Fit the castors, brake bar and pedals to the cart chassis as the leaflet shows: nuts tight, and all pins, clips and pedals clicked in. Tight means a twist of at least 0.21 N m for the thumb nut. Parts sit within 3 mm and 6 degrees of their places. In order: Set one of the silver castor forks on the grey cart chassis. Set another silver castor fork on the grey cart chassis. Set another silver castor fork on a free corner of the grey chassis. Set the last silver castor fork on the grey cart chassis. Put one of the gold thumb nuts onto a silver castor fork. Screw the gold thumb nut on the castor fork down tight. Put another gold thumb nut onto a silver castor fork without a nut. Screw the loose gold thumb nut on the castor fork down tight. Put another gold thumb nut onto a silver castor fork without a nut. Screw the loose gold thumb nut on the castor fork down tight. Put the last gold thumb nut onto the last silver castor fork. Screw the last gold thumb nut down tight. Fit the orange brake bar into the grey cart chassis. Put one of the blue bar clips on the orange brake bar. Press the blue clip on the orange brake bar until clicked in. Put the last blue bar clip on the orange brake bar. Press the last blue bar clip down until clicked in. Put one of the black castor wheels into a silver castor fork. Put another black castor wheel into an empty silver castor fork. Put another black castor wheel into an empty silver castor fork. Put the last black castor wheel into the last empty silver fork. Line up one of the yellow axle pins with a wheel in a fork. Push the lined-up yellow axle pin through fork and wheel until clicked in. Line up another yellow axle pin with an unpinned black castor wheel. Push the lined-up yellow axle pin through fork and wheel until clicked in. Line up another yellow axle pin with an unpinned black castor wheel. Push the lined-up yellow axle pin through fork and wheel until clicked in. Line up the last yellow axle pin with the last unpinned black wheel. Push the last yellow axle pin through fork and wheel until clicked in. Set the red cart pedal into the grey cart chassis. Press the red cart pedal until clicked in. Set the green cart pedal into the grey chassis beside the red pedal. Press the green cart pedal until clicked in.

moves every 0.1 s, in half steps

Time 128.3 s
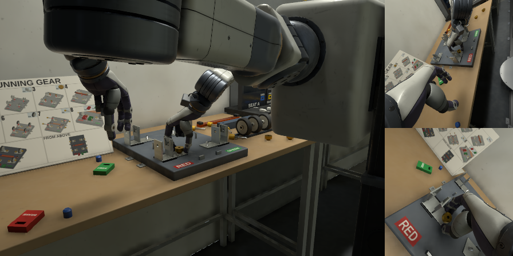C515 R494573468500600500416500554030t515524624i524570625m507569625r490540566l479539560e558508524 L463541407500600500487500401055t515488624i524418626m506419626r490459566l479461559e491490309

R500502500t500504500i500495500m500495500
Rt500506500i500495500m500495500
R500502500500498500500t500506500i500495500m500495500
Rt500500499i500494500m500499500
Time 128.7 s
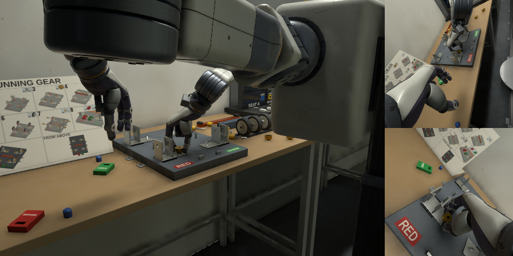C515 R494573468500600500416500554023t515527625i524565626m507565626r490540566l479539560e558508524 L463541407500600500487500401055t515488624i524418626m506419626r490459566l479461559e491490309

R500500500t501508498i499496499m499496498l500500499
Rt502521493i498491497m499490496r500500498l500500497
Rt503533487i497485494m499485493r500500497l501500497
Rt502525491i498489496m500489495
Rt502523492r500500497l501501498
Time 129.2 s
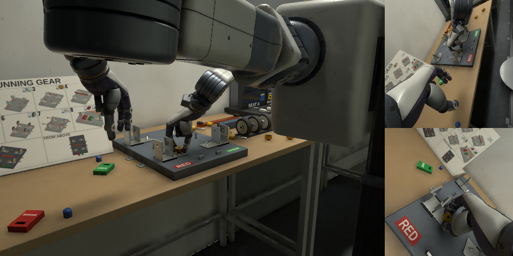C515 R494573468500600500416500554020t516529624i524564625m506563625r490540563l479539557e558508524 L463541407500600500487500401055t515488624i524418626m506419626r490459566l479461559e491490309

Rt502526491i498487496m500488495r500500497l501500498
Rt502529489i498485495m500487494l500500498
Rt502532486i497484494m499485493r500500497l500500498
Ri497484494l500500498
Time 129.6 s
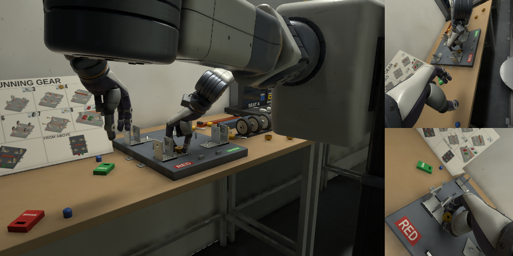C515 R494573468500600500416500554019t516529624i524564625m506563625r490540560l479540554e558508524 L463541407500600500487500401055t515488624i524418626m506419626r490459566l479461559e491490309

Rt502532487r500501497l500501498
R499500502500504500500l500501498
R499500502500514500500t501523492i499488496m501489496r500501498l500501498
R500500500500524500500t501522492m501490496r499501498
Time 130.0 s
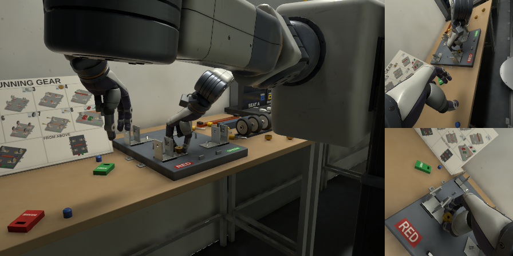C515 R494573468500600500419500559019t515529624i524564625m506563625r491541557l479541552e557509524 L463541407500600500487500401055t515488624i524418626m506419626r490459566l479461559e491490309

R500500500500532500500i498489496l500501499
R500500500500532500500r499501499
R500500500500532500500
R501500503500532500500t505524492m499488495r500502500e482508479
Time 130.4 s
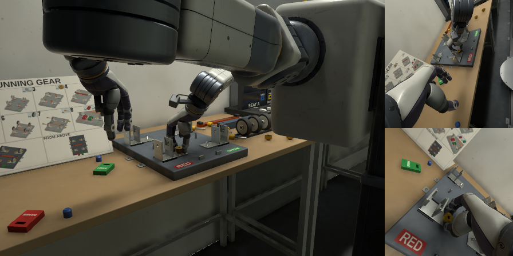C515 R493573468500600500433500574019t511530624i524563625m507564625r490542556l478542551e554512520 L463541406500600500487500401055t515488624i524418626m506419626r490459566l479461559e491490309

R501498503500534500500t507527490i498488496m499486494
R501498503500534500500t508530488i498486495m499484493
R502500501500534500500t510531487
R502500501500534500500i497486495m499484492e483506480
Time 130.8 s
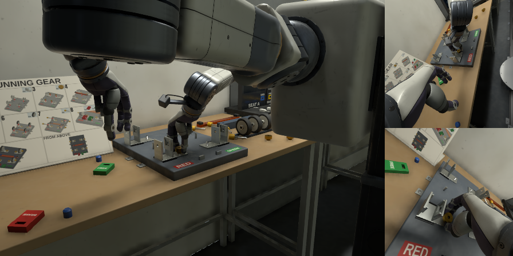C515 R493574468499600500451500587017t509531623i525562625m506564625r490543556l478542551e550514516 L463541407500600500487500401055t515488624i524418626m506419626r490459566l479461559e491490309

R504498502500534500500t512531487m499483492e482494479
R503498504501532498500
R504498502499526497500t515530488
R502498501498518499500t516531487
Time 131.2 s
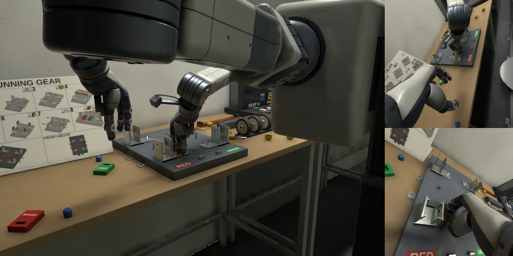C515 R494573468500600500469500595016t509531623i525563625m506561624r490543556l478542551e548514512 L463541407500600500487500401055t515488624i524418626m506419626r490459566l479461559e491490309

R498498499500512500500t516531487i496484494m500487494
R496498498500512500500
R496498498500512500500
R496498498500514500500t517531486
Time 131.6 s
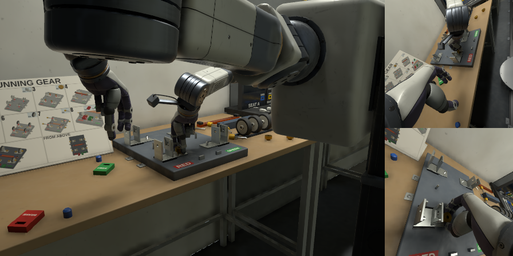C515 R494573468500600500476500597016t509531623i525563625m507561624r490543556l478542551e547515511 L463541407500600500487500401055t515488624i524418626m506419626r490459566l479461559e491490309

R496498498499520502500
R496498498500526500500
R496498498500524500500t518531486i496483493e491504486
R496498498500518500500
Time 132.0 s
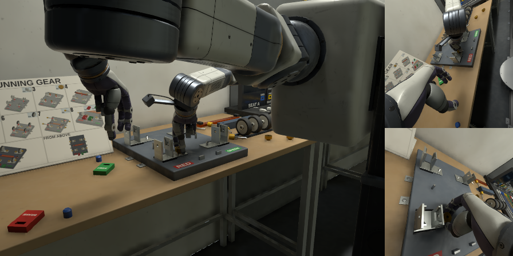C515 R494573468501600500489500599016t508531623i524563625m507561624r490543556l478542551e545517509 L463541407500600500487500401055t515488624i524418626m506419626r490459566l479461559e491490309

R496498498499514502500t520531486m498487494
R492498498499512502500i497482493m499491496e495500493
R489498499499512502500e491488491
R489498499499510502500t519531486i497480492m500495498e491488491
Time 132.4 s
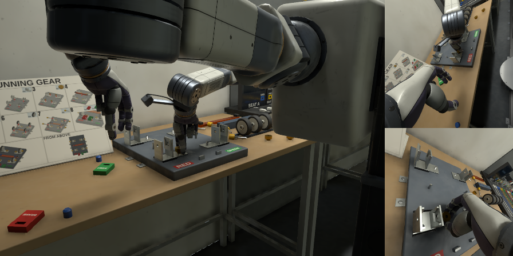C515 R495574468501600500497500600013t510532623i523564625m506557622r490543556l478542551e545517508 L464541407500600500487500401055t515488624i524418626m506419626r490459566l479461559e491490309

R489498499499508502500e496492495
hold
hold
R497502501500500500500
hold
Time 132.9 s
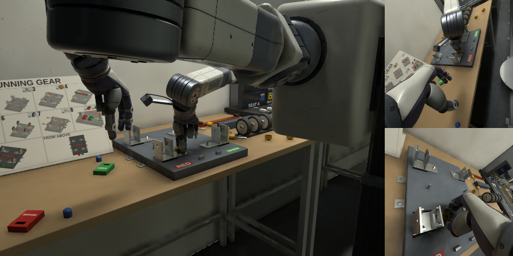C515 R495574468500600500499500600013t511533623i523564625m506556623r490543556l478542551e544516507 L464541407500600500487500401055t515488624i524418626m506419626r490459566l479461559e491490309

hold
R493500501t518530486i497478491m500499500
hold
R490500502t511518493i498486495
R485498499t501503499i499498499
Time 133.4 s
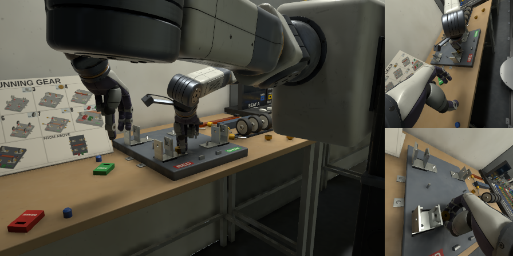C515 R496574468501600500499500600011t513533623i524565625m506554622r490543556l478542551e544516507 L464541407500600500487500401055t515488624i524418626m506419626r490459566l479461559e491490309

R484498500t500498500i499502500m500502500
R487498500t501496500i499504500m500504500
R487498500t503492500i500508500m500511501r500499501l500499501
R488498501499500502500t505487501i500511500m501520502r500500503
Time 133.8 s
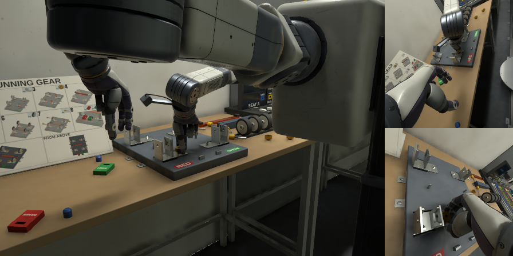C515 R495573468501600500499500600021t511528623i523570625m505559622r490543556l478542551e544516507 L464541407500600500487500401055t515488624i524418626m506419626r490459566l479461559e491490309

R491500500t505487501i500506500m501520502r500498506l501498505
Rt502493501i500501500m501514502r500499503l501499503
Rt500499500m500503501r500497504l500499503
Rt500502500m500497501r500498504l500499504
